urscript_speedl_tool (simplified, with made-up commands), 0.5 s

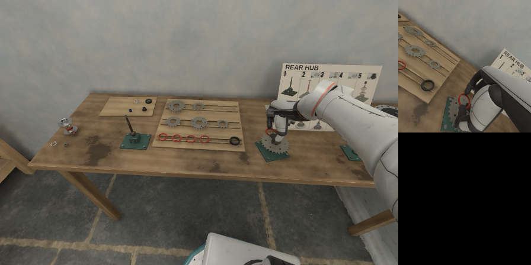R 285 497 472, -1 100 2, 7 -2 100, 21, tips 24 36 155, 24 93 157, 9 64 90, -15 61 80, -31 60 73. Base. Camera 604, 0 72 69, 100 0 0

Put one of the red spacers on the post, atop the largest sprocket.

speedl(in_tool([-0.054, -0.007, 0.021, 0.00, 0.00, 0.00]), a=5)
rq_move(245)
set_thumb([0.000, 0.000, 0.000])
set_index([0.000, 0.000, 0.000])
set_middle([0.000, 0.001, -0.002])
set_ring([0.000, 0.000, 0.000])
set_little([0.000, 0.000, 0.000])
set_base([0.000, 0.000, 0.000])
